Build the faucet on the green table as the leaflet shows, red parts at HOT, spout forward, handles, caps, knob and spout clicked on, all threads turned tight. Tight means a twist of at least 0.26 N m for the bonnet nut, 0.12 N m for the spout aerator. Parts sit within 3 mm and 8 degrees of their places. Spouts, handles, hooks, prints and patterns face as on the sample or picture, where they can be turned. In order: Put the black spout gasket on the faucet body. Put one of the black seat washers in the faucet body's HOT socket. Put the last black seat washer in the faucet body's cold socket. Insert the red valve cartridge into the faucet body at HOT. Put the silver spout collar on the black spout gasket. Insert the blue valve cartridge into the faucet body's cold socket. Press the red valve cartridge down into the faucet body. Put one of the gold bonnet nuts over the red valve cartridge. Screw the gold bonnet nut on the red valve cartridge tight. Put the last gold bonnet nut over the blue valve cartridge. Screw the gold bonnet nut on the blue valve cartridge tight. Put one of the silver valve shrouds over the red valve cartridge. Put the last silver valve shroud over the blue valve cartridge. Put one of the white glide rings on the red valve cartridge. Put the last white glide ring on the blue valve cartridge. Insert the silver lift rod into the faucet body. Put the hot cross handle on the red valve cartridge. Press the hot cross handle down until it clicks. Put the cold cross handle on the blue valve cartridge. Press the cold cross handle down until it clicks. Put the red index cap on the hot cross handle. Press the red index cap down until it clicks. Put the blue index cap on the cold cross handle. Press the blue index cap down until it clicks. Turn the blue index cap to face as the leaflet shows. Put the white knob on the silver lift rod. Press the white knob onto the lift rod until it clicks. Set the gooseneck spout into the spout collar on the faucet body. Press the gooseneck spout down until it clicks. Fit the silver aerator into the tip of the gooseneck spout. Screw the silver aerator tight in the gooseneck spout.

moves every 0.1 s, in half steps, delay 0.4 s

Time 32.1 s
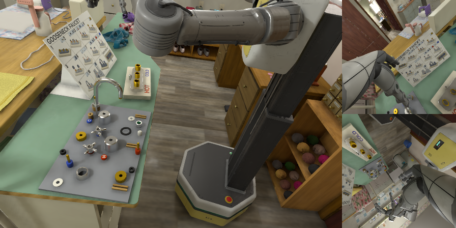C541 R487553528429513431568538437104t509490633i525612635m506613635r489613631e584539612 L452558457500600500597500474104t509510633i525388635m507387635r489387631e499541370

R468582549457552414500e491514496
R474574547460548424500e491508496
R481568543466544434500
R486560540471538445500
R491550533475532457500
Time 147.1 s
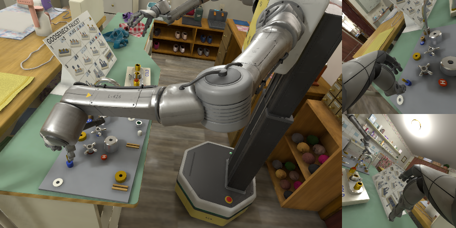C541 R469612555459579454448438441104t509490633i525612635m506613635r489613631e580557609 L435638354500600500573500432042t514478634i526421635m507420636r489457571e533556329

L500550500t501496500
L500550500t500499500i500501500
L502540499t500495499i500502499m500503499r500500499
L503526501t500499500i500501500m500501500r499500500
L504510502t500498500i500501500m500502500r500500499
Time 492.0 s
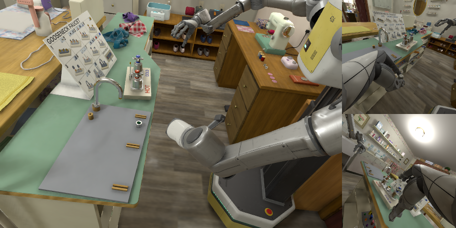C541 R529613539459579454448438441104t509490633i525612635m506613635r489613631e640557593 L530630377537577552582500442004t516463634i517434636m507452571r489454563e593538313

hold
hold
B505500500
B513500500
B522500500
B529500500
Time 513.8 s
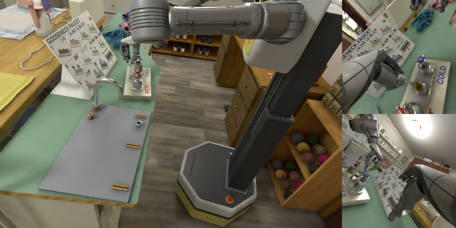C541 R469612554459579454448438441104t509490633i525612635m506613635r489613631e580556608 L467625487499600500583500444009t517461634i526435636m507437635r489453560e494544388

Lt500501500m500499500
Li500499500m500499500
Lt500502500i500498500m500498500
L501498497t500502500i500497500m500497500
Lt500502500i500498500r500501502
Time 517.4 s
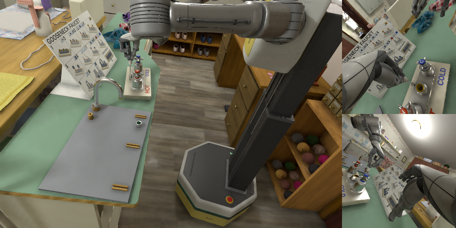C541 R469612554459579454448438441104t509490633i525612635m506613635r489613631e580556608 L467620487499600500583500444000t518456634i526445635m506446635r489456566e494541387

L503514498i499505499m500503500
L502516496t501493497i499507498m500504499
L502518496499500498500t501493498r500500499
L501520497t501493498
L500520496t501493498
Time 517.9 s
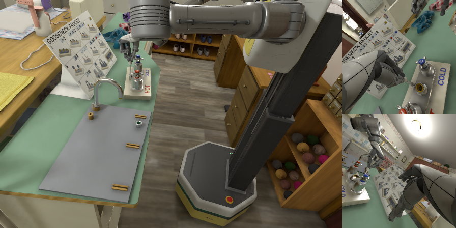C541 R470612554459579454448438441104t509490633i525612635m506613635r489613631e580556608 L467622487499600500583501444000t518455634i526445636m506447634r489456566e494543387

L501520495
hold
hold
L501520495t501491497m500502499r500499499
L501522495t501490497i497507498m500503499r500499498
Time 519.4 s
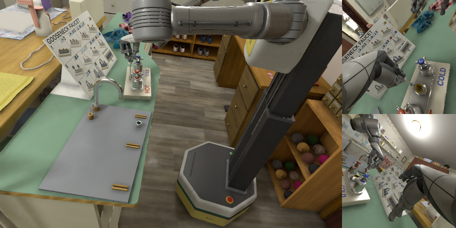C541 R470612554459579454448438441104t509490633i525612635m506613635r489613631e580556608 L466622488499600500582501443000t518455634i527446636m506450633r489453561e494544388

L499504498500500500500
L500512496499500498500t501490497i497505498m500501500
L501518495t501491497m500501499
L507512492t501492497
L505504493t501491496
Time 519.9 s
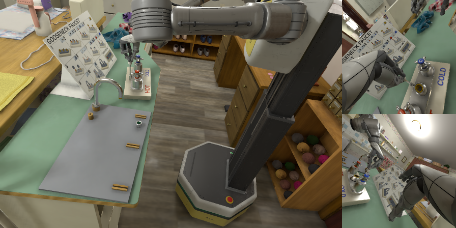C541 R470612554459579454448438441104t509490633i525612635m506613635r489613631e580556608 L467622487499600500582501443000t518454634i527446636m506449634r489453561e494544388

L501496495t501491497
L501492497t501491497
Lt500492497r500500499
L505494497t500494498i499505498m500501500
L505496497t500493498
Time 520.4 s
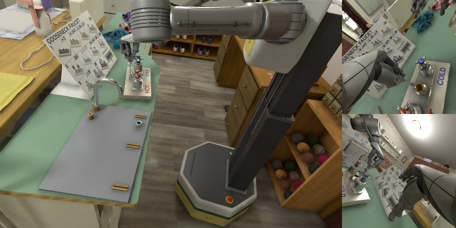C541 R470612554459579454448438441104t509490633i525612635m506613635r489613631e580556608 L466622487500600500582500443000t518453633i526444636m506449633r489453561e494544387

Lt501492497i498506498m500502499
Lt500492497i498505498m500502499
L500498500t499500499i499499499m500496500r500501503
L498496501t498510500i501490500m500486501r500501507
Lt497516501i501488500m500483501r500503510
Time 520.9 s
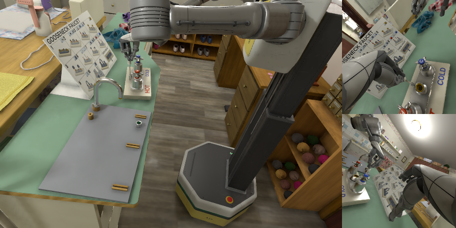C541 R470612554459579454448438441104t509490633i525612635m506613635r489613631e580556608 L467621487500600500582500443000t518453634i526445636m507448634r489454560e494543387

L502498499i500487500m500486501
Lr500501504
hold
hold
L503502498
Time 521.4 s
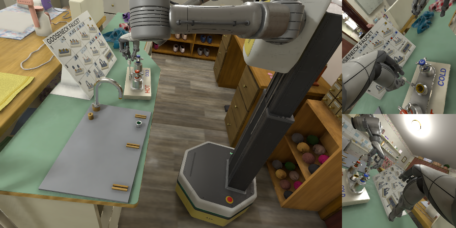C541 R469612554459579454448438441104t509490633i525612635m506613635r489613631e580556608 L466621487500600500582500443016t516465634i527434636m507433635r489456569e494543387

L503508498
L502512496
L501514497
L501514497
L501512497
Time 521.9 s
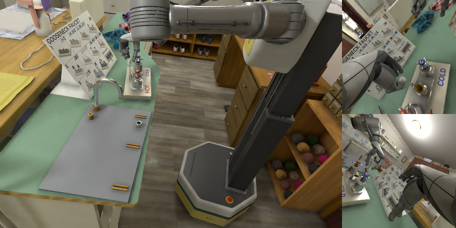C541 R469612554459579454448438441104t509490633i525612635m506613635r489613631e580556608 L466621488500600500582500443025t515470634i526429635m507429635r489457571e494543387

L501508497e498500508
Le498496508
hold
hold
hold
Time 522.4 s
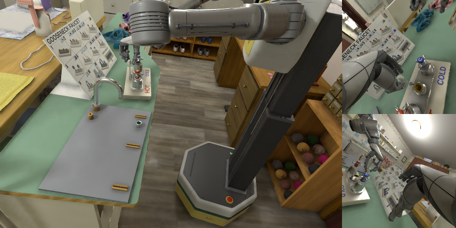C541 R469612554459579454448438441104t509490633i525612635m506613635r489613631e580556608 L466625487500600500582500443025t515470634i526429635m507429635r489457571e494546388

Lt501496500i500503500m500502500
Lt501494500i500505500m500505500
Lt501494500i500505500m500505500
Lt501495500i500505500m500505500
Lt501495500i500505500m500505500
Lt500500499i500506500m500501500
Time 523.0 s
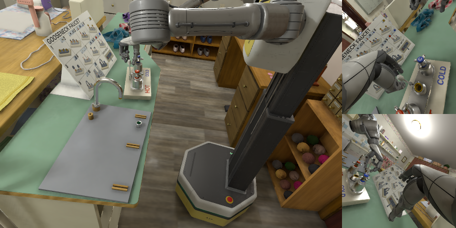C541 R469612554459579454448438441104t509490633i525612635m506613635r489613631e580556608 L466625487500600500582500443021t516468635i526430635m507430635r489457571e494545388

Li500506500
Li499506499m500499499
Lt501495499i499501499m500503499
Lt501491498i499502498m500505498r500500498
Lt501492499i499501499m500504499r500500497
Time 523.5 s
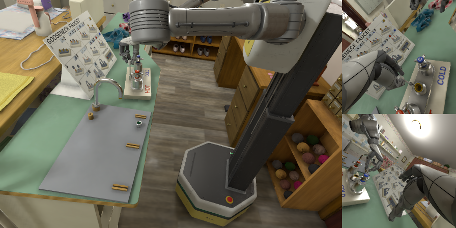C541 R469612554459579454448438441104t509490633i525612635m506613635r489613631e580556608 L466625487500600500582500443011t516463635i526438636m507434636r489457571e494545388

Lt500493499i499503499m500504499r500500497
Lt500493498r500500497
Lt500493498m500505498r500500497
Lt500493498r500500497
Lt500493498r500499497
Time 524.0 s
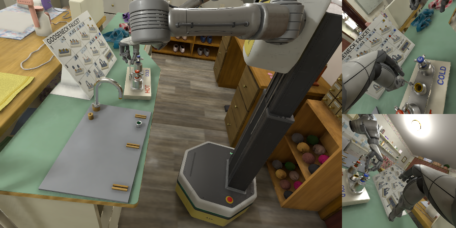C541 R469612554459579454448438441104t509490633i525612635m506613635r489613631e580556608 L466625487500600500582500443009t516463634i526440635m507435635r489456569e494545388

Lt500492498r500499497
Lt500492498
Lt500492498m499506498r500499498
Lt500492498
Lt500492498r500499498
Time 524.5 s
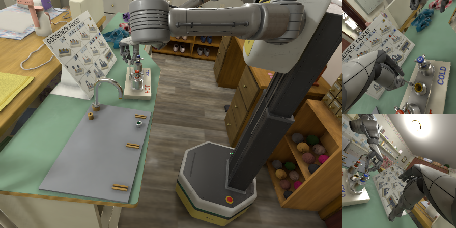C541 R469612554459579454448438441104t509490633i525612635m506613635r489613631e580556608 L466625487500600500582500443009t516462634i525440635m507435636r489456564e494545388

Lt500491497r499499499
Lt500491497
Lt499491497
Lt500494498i500502499m500504498
Lt500499500i500501500m500501500
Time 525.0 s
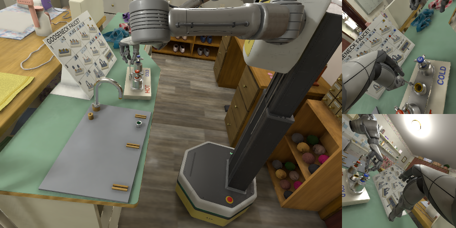C541 R469612554459579454448438441104t509490633i525612635m506613635r489613631e580556608 L466625487500600500582500443008t516462634i525440635m506435636r489454561e494545388

Lt500501500i500499500m500499500
hold
Lt500501500i500499500m500499500
Li500498500m500499500
Lt499504500i500496500m500496500
Lt499506500i500491500m500493500r501502504
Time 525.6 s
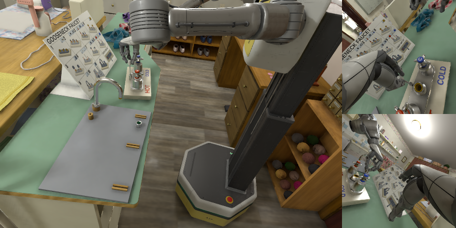C541 R469612554459579454448438441104t509490633i525612635m506613635r489613631e580556608 L466625487500600500582500443011t516464634i526439635m506434636r488454561e494545388

Lm500495500r501502507
Lm501499500r501502507
Lr500501506
hold
hold
Lr500500501
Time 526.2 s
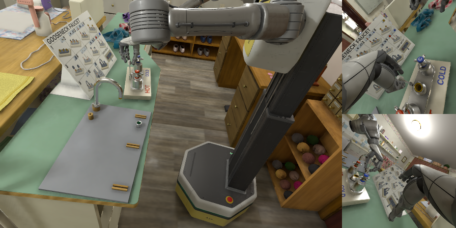C541 R469612554459579454448438441104t509490633i525612635m506613635r489613631e580556608 L466625487500600500582500443025t515470634i526430635m506427636r489456566e494545388

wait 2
L503492498
L503472498
L501452497
L501446497
L503454498
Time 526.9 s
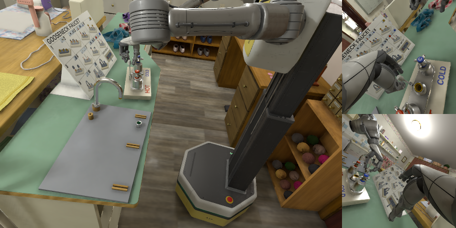C541 R469612554459579454448438441104t509490633i525612635m506613635r489613631e580556608 L466625487500600500582500443025t515470634i526430635m507428636r489457571e494545388

L501474497
hold
hold
L503500498
hold
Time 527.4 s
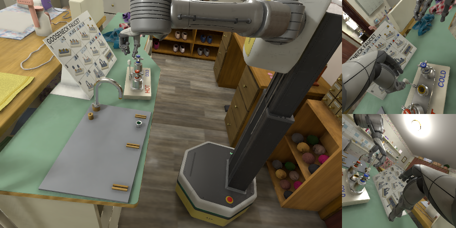C541 R469612554459579454448438441104t509490633i525612635m506613635r489613631e580556608 L466614487499600500582500443025t515470634i526430635m507428636r489457571e494538387

L503498498
L503498498
hold
hold
hold
Lt500502500i500496501
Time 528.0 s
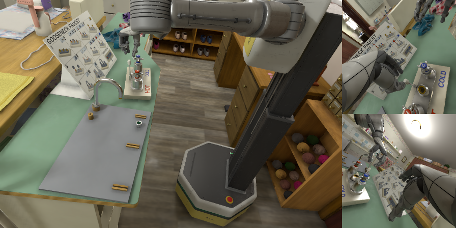C541 R469612554459579454448438441104t509490633i525612635m506613635r489613631e580556608 L466614488500600500582500443025t515470634i526430635m507428636r489457571e494537387

Lt498512502i500484503m500492501r500501509
Lt496526502i500472503m500477502r499498531
Lt495533499i499471500m500471502r498466555
Lt496527496i499476496m499471498r498436548
Lm499481497r500441523
Lr501465502
Lr501486498
Lt500497501i500499500m500501500r501499499
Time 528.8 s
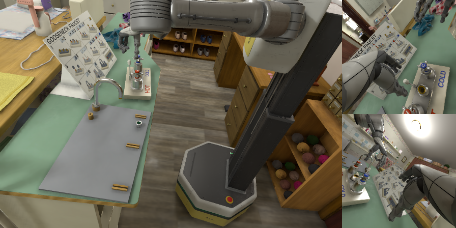C541 R469612554459579454448438441104t509490633i525612635m506613635r489613631e580556608 L466614487500600500582500443076t511496636i526401638m507407638r488451609e494538387

L500490484501506502500t501493501i500503500m500505500r501506500
L497478467502516503500t502490501i500507500m500508500r500510500
L494466441506528506500t502489500i500509500m500510500r500510500e523472431
L489458416508538509500t502490500i500509500m500510500r500510500e537462400
L484452393510548513500t502490500i500509500m500510500r500510500e554452386
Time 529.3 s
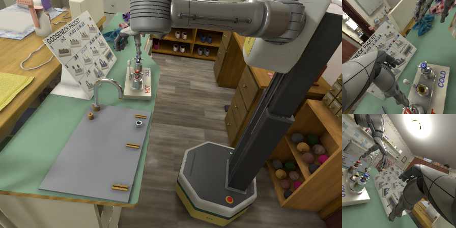C541 R469612554459579454448438441104t509490633i525612635m506613635r489613631e580556608 L466614487500600500582500443104t509510633i525388635m506388635r488389631e494538387

L482452381511556515500t502490500i500510500m500510500r500510500e566434390
L483466394510550510500t502490500i500510500m500510500r500511500e557434423
L486480420508538507500t502490500i500511500m500511500r500511500e538438462
L490494439507532505500t501491500i500511500m500511500r500505500
L491498445509528504500t500498500i500505500m500505500r500504500
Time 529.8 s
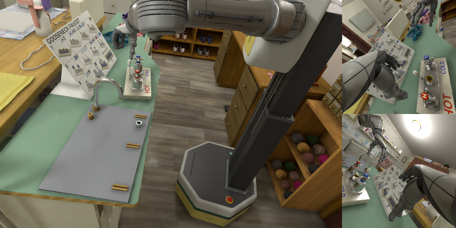C541 R469612554459579454448438441104t509490633i525612635m506613635r489613631e580556608 L463605471493600506562509422074t511493634i525402635m506403635r489406631e502529365

L484498437510528506500t500498500i500505500m500504500e500390564
L479502415511536507500i500502500m500501500e494436550
L481512400511546507500t500501500i500501500e491510508
L490528399511548503500t500501500i500501500e486552487
L490530411510544501500t500495500i500503500m500502500e482564489
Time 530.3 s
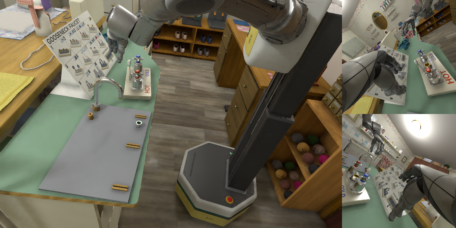C541 R469612554459579454448438441104t509490633i525612635m506613635r489613631e580556608 L459601450490598519529521407045t514479634i525418635m506419635r489419631e513510355

L494530441505528501500t500499500i500501500m500501500e483558494
L498532473t500499500e489550493
L503522494499502498500m500499500e492532498
Le493514504
hold
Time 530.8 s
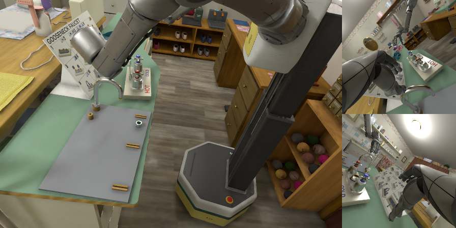C541 R469612554459579454448438441104t509490633i525612635m506613635r489613631e580556608 L454604427493594533491533406042t514479634i525421635m506421635r489421631e512510356

hold
hold
hold
hold
L501498502
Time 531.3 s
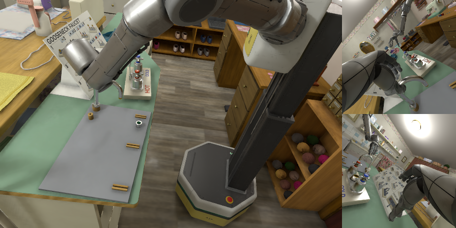C541 R469612554459579454448438441104t509490633i525612635m506613635r489613631e580556608 L454609423495594534486533407041t514478634i525421635m506421635r489421631e511516355

hold
L501498502
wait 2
L500516504t500497500i500503500m500503500r500503500e492526502
L499536510503500501500t501495500i500505500m500505500r500505500e487550501
L499552514t500499500i500501500m501500500e485562502
L499554519t500495499i500503499m500501499e484566505
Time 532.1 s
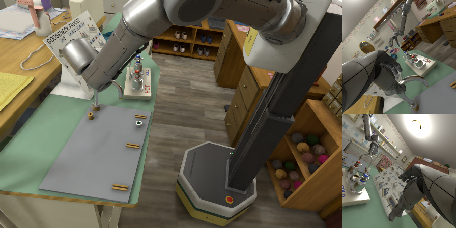C541 R469612554459579454448438441104t509490633i525612635m506613635r489613631e580556608 L454609424495594534486533407041t514478634i525421635m506421635r489421631e511516355

L501546518t500499500i500501500m500502500e489558504
L500530512t500499500i500501500m500501500e489540509
L503514505t500495499i500503500m500501500e492524507
Lt500499500i500501500m500501500e496510505
Lt500498500i500501500
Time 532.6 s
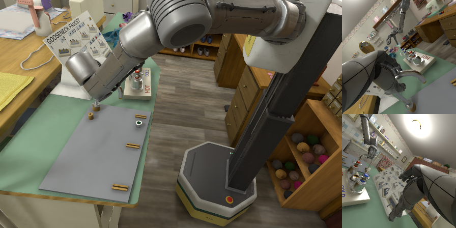C541 R469612554459579454448438441104t509490633i525612635m506613635r489613631e580556608 L453621428496594535486534407032t515473634i525426635m506424635r489425631e509528355

Lt500502500i500498500
Lt500500501i500501500m500501500r500502500
Lt500497500i500504500m500504500r500505500
Lm500504500r500505500
L503498501t501495500i500504500m500505500r500505500
Li500504500m500505500r500505500
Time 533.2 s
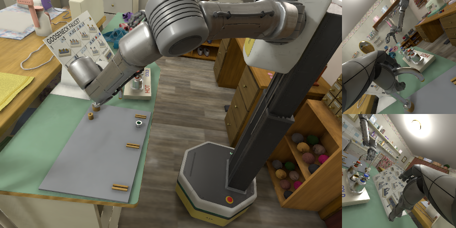C541 R469612554459579454448438441104t509490633i525612635m506613635r489613631e580556608 L453624429495593535486534407029t515471634i525427635m506426635r489426631e508532355

Lt500497500i500504500m500505500r500505500
Lt501496500i500505500m500505500r500505500
Li500505500m500505500r500505500
Lt501496500i500505500m500505500r500505500
Lt501496500i500505500m500505500r500505500
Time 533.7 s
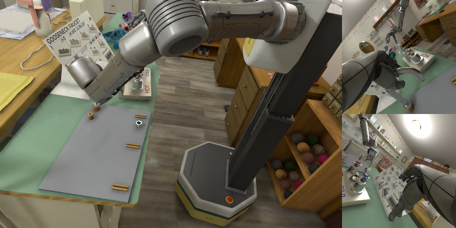C541 R469612554459579454448438441104t509490633i525612635m506613635r489613631e580556608 L453624429495593535486534407017t516466634i525433635m506433635r489434631e508532355

Lt501496500i500505500m500505500r500505500
Lt501496500i500505500m500505500
Lt501496500
Lt501496500
Lt500499500i500502500
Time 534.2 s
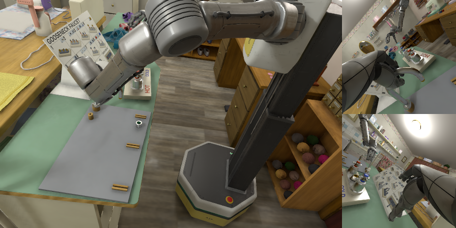C541 R469612554459579454448438441104t509490633i525612635m506613635r489613631e580556608 L453624429495593535486534407003t517460634i525441636m506441635r489442632e508532355

Lt501489496i498508497m500504498
Lt503473488i496516493m499508496
L502494499t505460477i494525487m499513493r500504500
L503476501t506459474i494527485m499512493
L505454504t505462476
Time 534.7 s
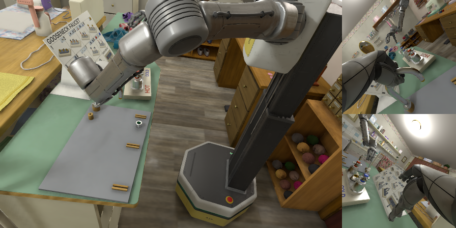C541 R469612554459579454448438441104t509490633i525612635m506613635r489613631e580556608 L453624429495593535486534407000t517456634i525444636m506445635r489444631e508532355

L515438521500498500500t504465478i492530484m500504498
L528430544502496499500t504465478
L543432570502494496500t505465477i491531483r500507496
L552438590502492496500t505465478m500504498r500508496
L556442601501492497500t505464478r500506497e496468516
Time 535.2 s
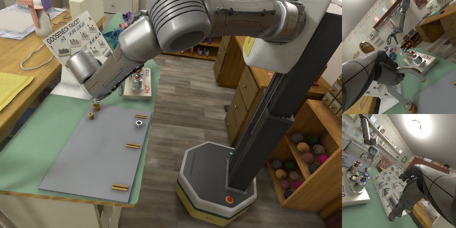C541 R469612554459579454448438441104t509490633i525612635m506613635r489613631e580556608 L453618430495593535486534407000t519449632i526444636m506455630r489448632e509530354

L557444603502492499500t505464478r500502499e491474521
L560446604503490498500t505464478i491531483m500502499
L559450602503490498500t505465477i490532482
L560454604503492498500t505465478
L560458604505492497500t505464478r500501500
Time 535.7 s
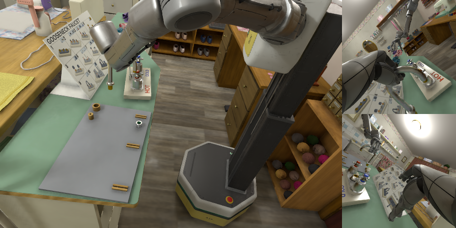C541 R469612554459579454448438441104t509490633i525612635m506613635r489613631e580556608 L465602452495593536493535407000t519449632i526444636m505458629r489453629e512519353

L559466602505490497500t505464477i490533481
L555480595503490498500t505464477
L538514566t505464477
L522546534503496501500t505464478
L509552511503498501500t505464478
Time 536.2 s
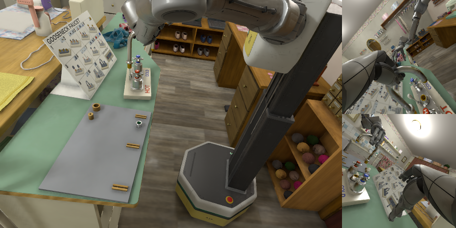C541 R469612554459579454448438441104t509490633i525612635m506613635r489613631e580556608 L481590480494593538502538407000t519449632i526444636m506458629r489452630e507519360

L503538498t505464478
L502518496t505464478
Lt505464477i490534480
L502498499t505464477
Lt505464477
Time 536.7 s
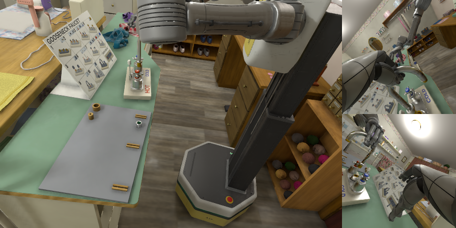C541 R469612554459579454448438441104t509490633i525612635m506613635r489613631e580556608 L487597493493592538507539408000t519449632i526444636m506458629r489452630e501535367

Lt505464477r500501500
Lt505464478
Lt505464478
Lt505464478
Lt505464478i490535480
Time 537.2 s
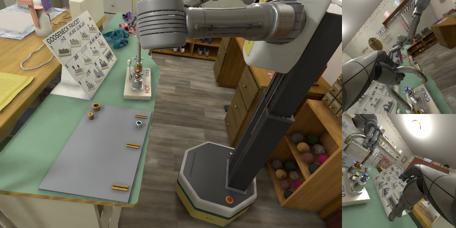C541 R469612554459579454448438441104t509490633i525612635m506613635r489613631e580556608 L487599493493592539507539408000t519449632i526444636m506458629r489452630e501538366

L502498496t505464478
Lt505464477i490535479
Lt505464477m500502499
L503496498t505464477
Lt505464477
L502498499503500501500t505464477
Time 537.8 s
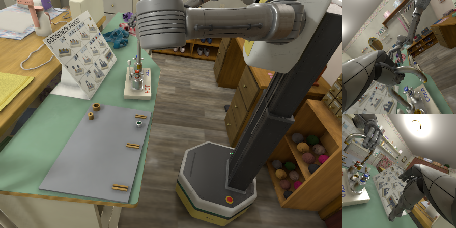C541 R469612554459579454448438441104t509490633i525612635m506613635r489613631e580556608 L487599493493592539507539408000t519450632i526444636m506458629r489451631e501538366

L502500499506498503500t505464477
L501500497510498506500t505464477i490535479
L499498498510498506500t505464477
L499498498506498503500t505464478
Lt505464477
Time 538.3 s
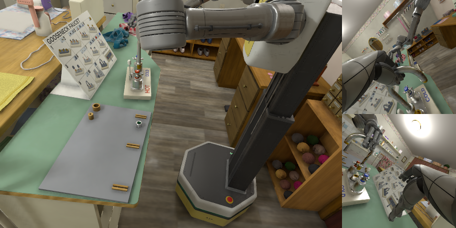C541 R469612554459579454448438441104t509490633i525612635m506613635r489613631e580556608 L487599493493591540507540409000t519450632i526445636m505459629r489452631e502541365

Lt505464477
Lt505464477
L503498498t505464477i490536478
Lt505464478
Lt505464478
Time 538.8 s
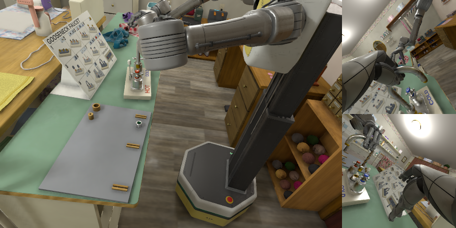C541 R469612554459579454448438441104t509490633i525612635m506613635r489613631e580556608 L487599493490589545507546411000t519450632i526445636m505459629r489452631e503548363

L502508499t505464478
L503528501t505464478
L503536501501498502500t505464478
L504528500t505464478
L503518498t505464478r500500499
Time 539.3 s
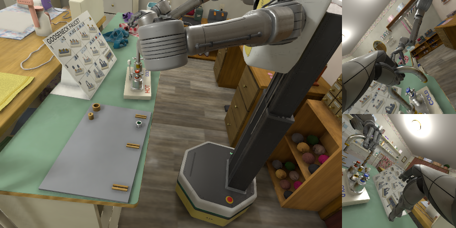C541 R469612554459579454448438441104t509490633i525612635m506613635r489613631e580556608 L487599493490589545507546411000t519450632i526445636m505459629r489452631e503548363

L502510496t505464477
L502504499t505464478
L502502499t505464478i490537477
L503502498t505464478
L503504498t505464478
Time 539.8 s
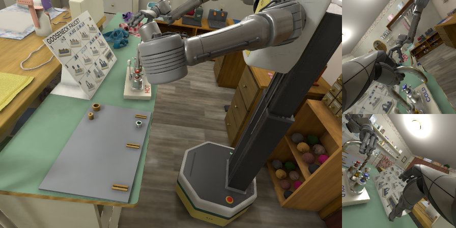C541 R469612554459579454448438441104t509490633i525612635m506613635r489613631e580556608 L487607493489589545507546412000t519450632i526445636m505459629r489451630e504556363

L503506498t505464478
L503508498t505464478
L502508499t505464478
Lt505464478
Lt505464478
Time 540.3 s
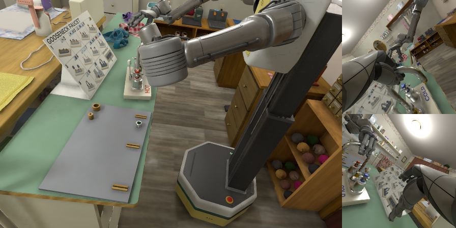C541 R469612554459579454448438441104t509490633i525612635m506613635r489613631e580556608 L487609493489589545507546412000t519450632i526445636m505459629r489451630e505558363

Lt505464478i489538476
Lt505464478r500500501
L505504497498500501500t505464478
L510514497499502505500t505464478
L512518497500502507500t505464478r501501499
L512512497500500507500t505464478
